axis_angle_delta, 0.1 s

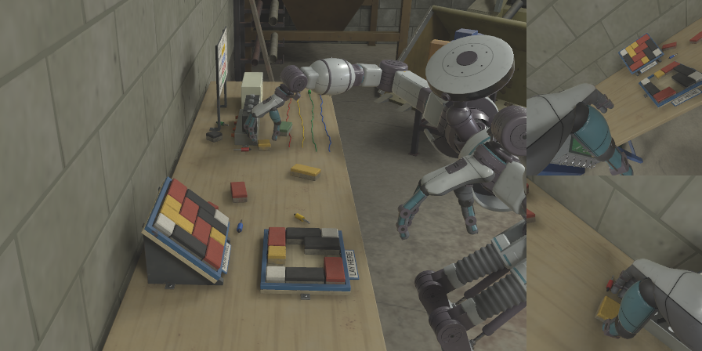R 756 -477 54, 0 0 -100, 100 7 0, 59, tips 21 18 153, 30 97 155, 6 98 154. L 414 624 290, 0 0 -100, -100 0 0, 119, tips 21 14 152, 30 -130 154, 6 -130 154. Base. Camera 791 1681 914, -1 -90 -43, -100 1 0

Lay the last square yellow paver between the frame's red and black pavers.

right position: 0.0 0.1 -1.7; rotation: 0.37 -0.45 0.81 0.1; gripper: 5.2; thumb: 0.0 0.4 0.0; index: 0.0 -0.5 0.0; middle: 0.0 -0.5 0.0
left position: 0.0 0.0 0.0
base: 0.0 0.0 0.0
